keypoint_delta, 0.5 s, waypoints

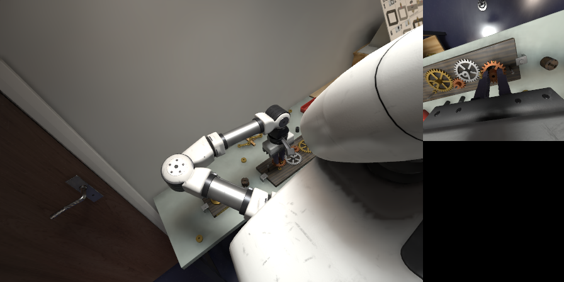R 109 662 511, 1 100 0, -89 1 -46, 17. Base. Camera 746, -18 68 71, 97 26 0

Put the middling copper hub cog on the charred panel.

R501508499486499491516499506 B500500500
